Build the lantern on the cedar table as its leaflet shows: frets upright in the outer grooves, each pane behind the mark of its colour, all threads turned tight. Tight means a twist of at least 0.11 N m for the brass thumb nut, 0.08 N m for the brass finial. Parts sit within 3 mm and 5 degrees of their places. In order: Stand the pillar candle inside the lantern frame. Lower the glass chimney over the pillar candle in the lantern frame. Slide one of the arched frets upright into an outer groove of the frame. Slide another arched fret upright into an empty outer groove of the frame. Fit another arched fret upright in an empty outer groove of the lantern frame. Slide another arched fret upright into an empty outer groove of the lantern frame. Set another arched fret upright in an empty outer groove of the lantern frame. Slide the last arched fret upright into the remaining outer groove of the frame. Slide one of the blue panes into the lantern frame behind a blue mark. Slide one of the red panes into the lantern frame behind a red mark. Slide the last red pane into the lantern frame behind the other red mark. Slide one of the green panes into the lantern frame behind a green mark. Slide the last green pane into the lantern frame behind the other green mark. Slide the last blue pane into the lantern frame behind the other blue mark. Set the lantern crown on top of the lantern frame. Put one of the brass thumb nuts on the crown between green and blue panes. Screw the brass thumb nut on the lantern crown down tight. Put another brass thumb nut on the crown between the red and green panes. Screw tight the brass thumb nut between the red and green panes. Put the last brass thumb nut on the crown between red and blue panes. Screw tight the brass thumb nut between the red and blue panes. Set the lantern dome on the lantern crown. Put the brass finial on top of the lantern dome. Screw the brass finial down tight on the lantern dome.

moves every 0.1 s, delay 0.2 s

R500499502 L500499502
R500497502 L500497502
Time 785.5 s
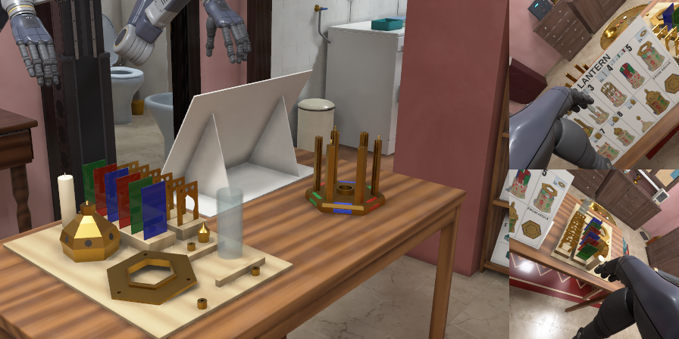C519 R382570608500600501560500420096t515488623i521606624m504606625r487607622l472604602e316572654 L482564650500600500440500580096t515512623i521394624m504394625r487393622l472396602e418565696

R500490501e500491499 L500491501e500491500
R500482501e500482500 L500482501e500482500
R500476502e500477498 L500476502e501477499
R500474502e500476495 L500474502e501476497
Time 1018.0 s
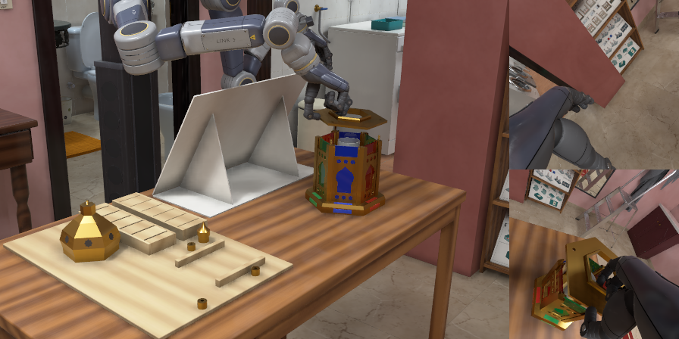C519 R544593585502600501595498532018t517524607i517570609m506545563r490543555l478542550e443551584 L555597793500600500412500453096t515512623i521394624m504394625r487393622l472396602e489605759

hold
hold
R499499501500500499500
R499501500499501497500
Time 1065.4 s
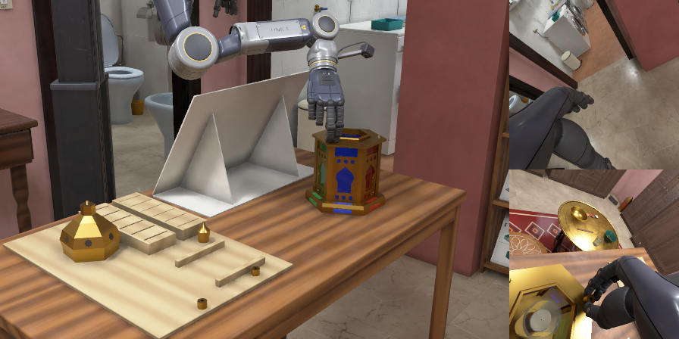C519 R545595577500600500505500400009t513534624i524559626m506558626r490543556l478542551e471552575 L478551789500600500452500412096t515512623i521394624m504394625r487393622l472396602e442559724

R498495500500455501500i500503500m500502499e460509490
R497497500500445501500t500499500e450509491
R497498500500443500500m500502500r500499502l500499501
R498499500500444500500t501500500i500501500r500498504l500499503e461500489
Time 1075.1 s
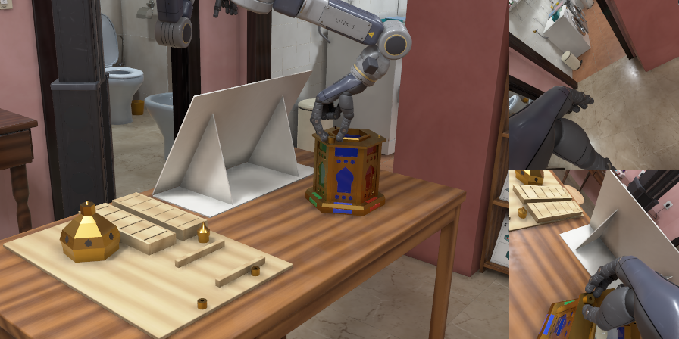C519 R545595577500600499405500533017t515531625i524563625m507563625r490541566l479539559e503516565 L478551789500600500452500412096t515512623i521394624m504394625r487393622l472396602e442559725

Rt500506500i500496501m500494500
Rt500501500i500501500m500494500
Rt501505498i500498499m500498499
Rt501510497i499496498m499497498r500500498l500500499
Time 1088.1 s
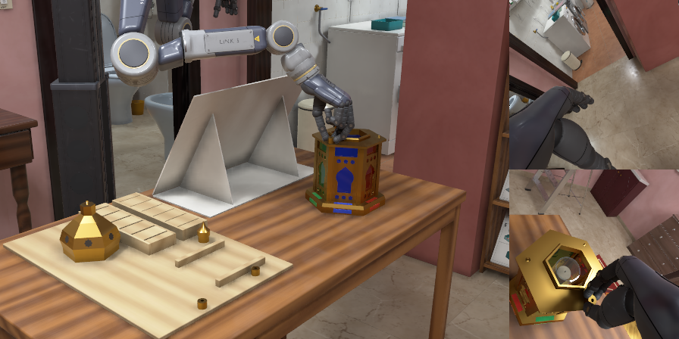C519 R545596577500600500596500471006t514535624i524553625m506559626r490540562l479540556e444556569 L478551789500600500452500412096t515512623i521394624m504394625r487393622l472396602e442559725

R500499498500555499500t505513496m500490496l500500498
R500499498499554499500t506514496i499496499m499488495r500501497l500501498e551490501
R499499498499548499500t505515495m499487494l500501498
R498499499500539500500t505513495i500501500m499487494
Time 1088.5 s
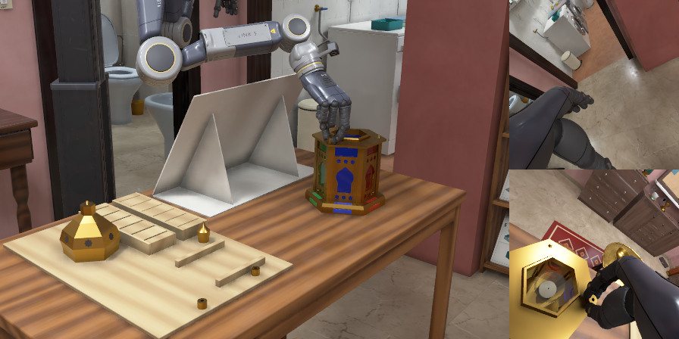C519 R545596577500600500549500413004t513536624i523550624m507560626r490540559l479540553e461555574 L478551790500600500452500412096t515512623i521394624m504394625r487393622l472396602e442559724

R498498499500523500500t507513496i500503501r500501499l500501499
R498498499500509500500t508515495i500503501m499486493l500501499
R497499499t507516494i500502501m498484492r500501499
Rt503516494m498483491r499501499
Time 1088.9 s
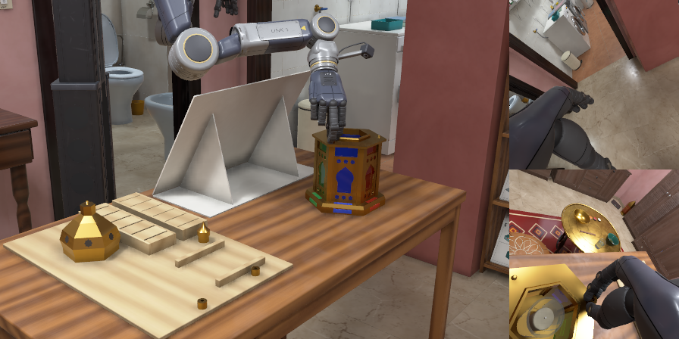C519 R546596577500600499505499400002t514537623i522548623m507561626r490541557l478541552e471552576 L478551789500600500452500412096t515512623i521394624m504394625r487393622l472396602e442559725

Rt502512496i500501501m499487494
R497499499501499501500t500504499i500501500m501496498r500500501
R496499499501497501500t500499500m501501500r501499501
R496497499500492500500t500498500i500503500m501502500
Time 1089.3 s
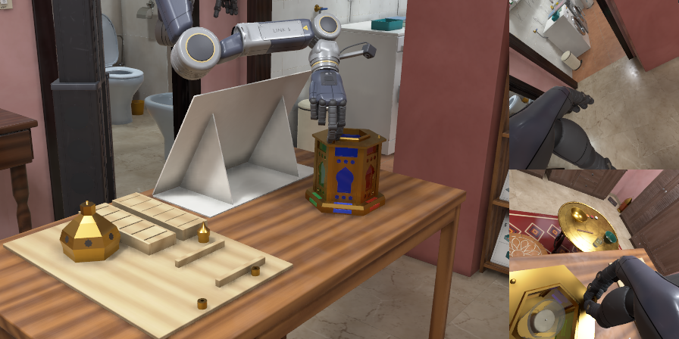C519 R546596577500600499504499400001t515538623i522548623m506561626r490542556l478542551e472552576 L478551789500600500452500412096t515512623i521394624m504394625r487393622l472396602e442559725

R496495499500484500500t500496500i500504500m501503500e486503493
R496496499501469501500t500496500i500505501m500503500e472506490
R497499499500457501500t500498500e459510493
R497502499500460500500i500503501m500500499
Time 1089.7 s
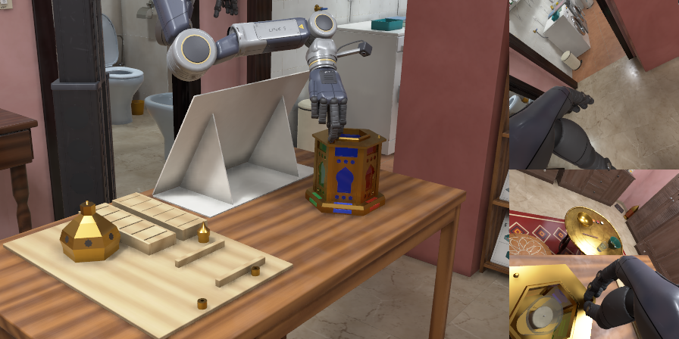C519 R546594577500600500522500402008t515535623i523551623m507564626r491541557l478542551e465554574 L478551789500600500452500412096t515512623i521394624m504394625r487393622l472396602e442559724

R497504499500471500500m500499500
R498504500500484500500i500502500
Ri500502500
hold
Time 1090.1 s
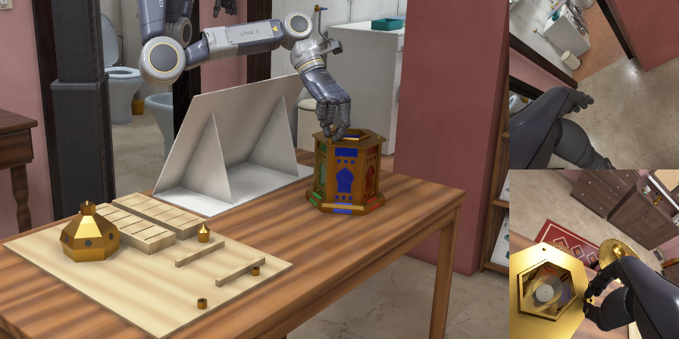C519 R545595577500600499565500424011t515534623i523553623m507565626r491541557l478542551e453557574 L478551789500600500452500412096t515512623i521394624m504394625r487393622l472396602e442559724

hold
Rt500502501i502504503m499493499r499499509l501497509
Ri501503503m499492499
Rt500503501i501501502m500492499
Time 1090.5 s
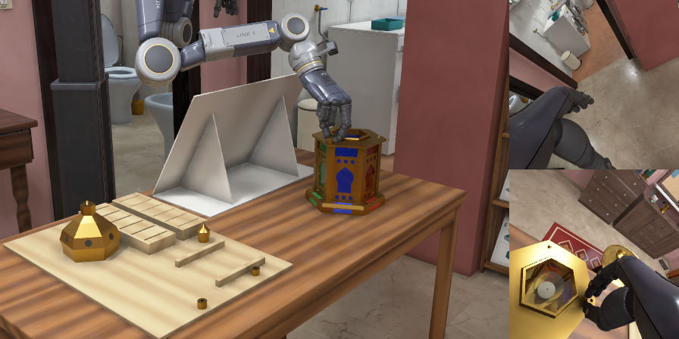C519 R545595577500600499567499426010t515533624i522553623m507565627r491541557l478542551e452557574 L478551789500600500452500412096t515512623i521394624m504394625r487393622l472396602e442559724

Rt500499500i500496500m500498499
Rt500506498i499498499m500496498
Rt501516495i498494498m499492496r500500498l500501498
Rt502525490i498491496m499487494r500500497l501500497
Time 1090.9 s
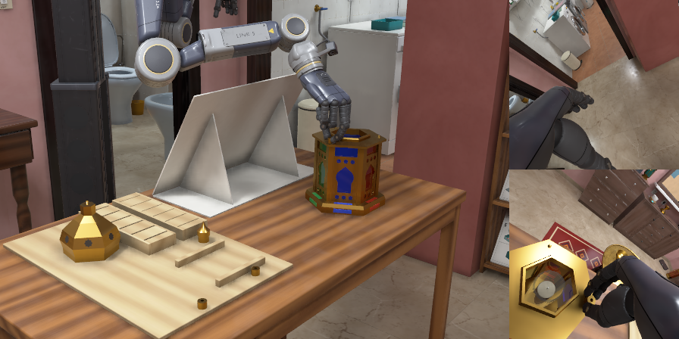C519 R545595577500600499567500426009t515534625i524555626m507560626r490540566l479539560e452557574 L478551789500600500452500412096t515512623i521394624m504394625r487393622l472396602e442559724

Rt502525489i498489495m499486493l501500497
R499500500500502500500t502524490m499485493r500500497l501500497
R499501499500511500500i498491496r500500497
R498501498500522500500i498492497m500484492l500500498e520495497
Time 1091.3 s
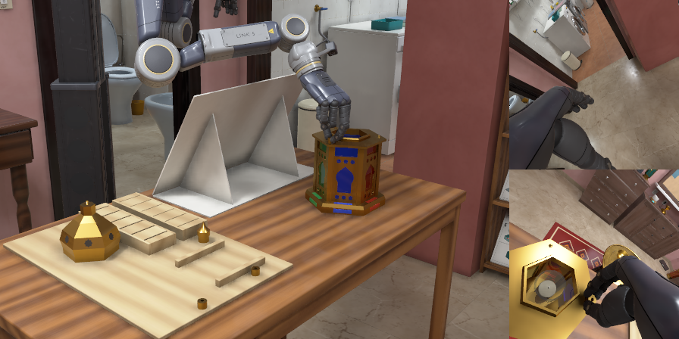C519 R545596577500600500567500426003t516538624i524553624m506560626r490540563l479539557e452557574 L478551789500600500452500412096t515512623i521394624m504394625r487393622l472396602e442559725

R498501498500531500500i498493497r500500497l500500498
R499501498500536500500
R498501499500534500500i498495498m497482492r500501497l500501498
R498500498500529500500
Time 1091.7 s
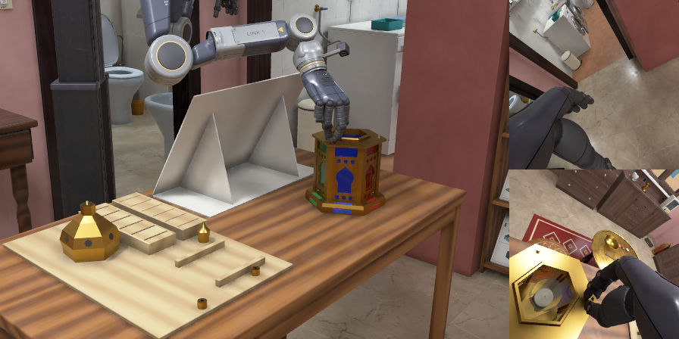C519 R545596577500600499537499407003t513538624i523551623m508561626r490540560l479539554e464554574 L478551789500600500452500412096t515512623i521394624m504394625r487393622l472396602e442559724

R497500498501517500500t508523490i499498499m498480491r500501498l500501498
hold
Rt510522491i500501501m500480490r500501499l500501499
Rt510521491i500502501m497481491l500501499
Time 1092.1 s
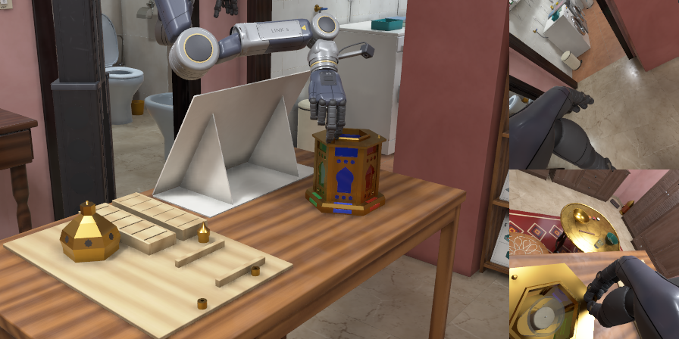C519 R545596578500600499505499400000t510539623i522547622m507562627r490541557l478540552e471552576 L478551790500600500452500412096t515512623i521394624m504394625r487393622l472396602e442559724

Rt508516494i500501501m498486494
Rt502505498i500500499m501495498
Rt499499500m502501500r500499500l500499501
Rt499498500i500502500m501502500
